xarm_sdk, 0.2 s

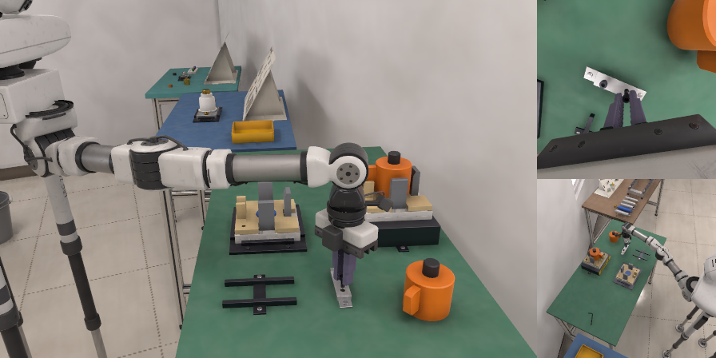R 915 -227 45, 0 -1 -100, 71 -70 0, 12. Base. Camera 865 -930 559, -11 91 -41, 99 10 -4
arm.set_servo_cartesian([914.7, -226.8, 45.1, 179.8, 0.5, 45.2])
arm.set_gripper_position(92)
base.move(0.0, 0.0, 0.0)

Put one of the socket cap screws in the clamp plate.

arm.set_servo_cartesian([897.5, -212.7, 82.1, 180.3, 0.3, 57.7])
arm.set_gripper_position(2)
base.move(-0.2, -0.1, 0.0)
